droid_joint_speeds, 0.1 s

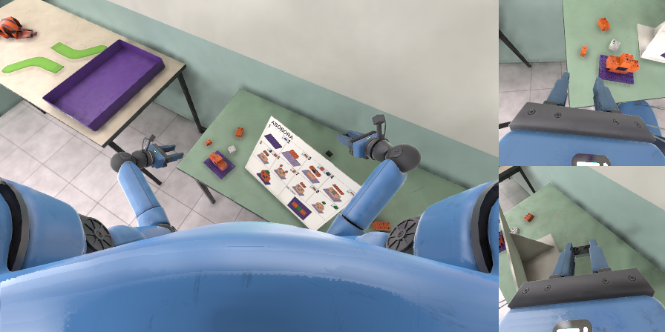R joints 37 -3 123 40 -87 128, 491 -350 270, 72 25 -65, 39 -92 8, 30. L joints 36 3 89 49 -84 98, 506 321 120, 55 -52 -65, -69 -72 0, 46. Torso joints 728. Base. Camera 90 0 891, 41 0 -91, 0 -100 0

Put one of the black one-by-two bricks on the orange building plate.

[-0.58, -0.12, 0.43, -0.24, 0.03, 0.63, 1.00, 0.00, 0.00, 0.00, 0.00, 0.00, 0.00, 0.51, 0.000, 0.000, 0.000, 0.00]
